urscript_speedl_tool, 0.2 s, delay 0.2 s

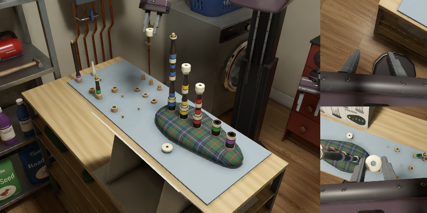R -41 502 1158, -21 88 -43, -90 0 43, 32. L 573 761 983, -16 94 -31, -89 0 46, 56. Base. Camera 903, 0 60 80, 100 0 0

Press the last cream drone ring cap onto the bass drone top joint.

speedl(in_tool([0.091, -0.182, -0.047, 0.14, 0.00, -0.26]), a=5) # right
rq_move(255) # right
speedl(in_tool([0.000, -0.002, 0.001, 0.00, 0.00, 0.00]), a=5) # left
rq_move(125) # left
set_base([0.000, 0.000, 0.00])
